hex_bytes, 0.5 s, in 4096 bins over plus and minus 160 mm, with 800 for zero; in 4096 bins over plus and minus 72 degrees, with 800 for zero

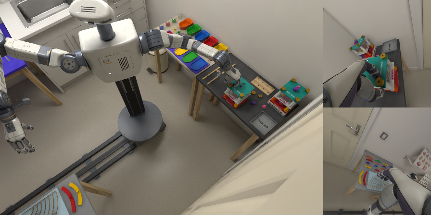R -673 872 312, 0 100 0, 30 0 -95, 96, tips 15 -12 123, 21 106 124, 4 106 125, -13 107 122, -28 104 102. L 388 1110 750, -1 100 0, -94 0 35, 32, tips 15 -23 124, 24 -70 126, 6 -70 125, -10 -39 65, -21 -39 59. Base. Camera 1276, -5 88 47, 100 6 0

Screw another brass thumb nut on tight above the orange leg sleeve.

80080080080080080000080080080080080080080080080080080080080080080080C8167F77FC7FF32DC547FE7CE80080084C80080083F8008007F3803800800800800800800
